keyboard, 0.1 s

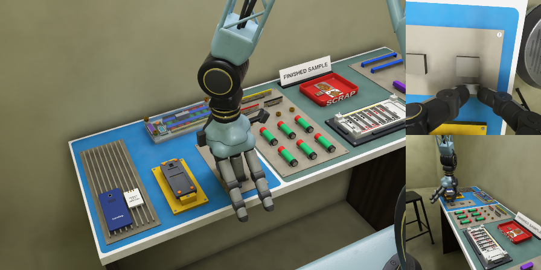R 15 642 650, 0 100 0, 40 0 -92, 9, tips 0 -17 176, 30 124 157, 0 15 178, -30 125 157. Base. Camera 670, -4 62 78, 100 7 0

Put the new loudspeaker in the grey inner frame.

> d1 r1 s1
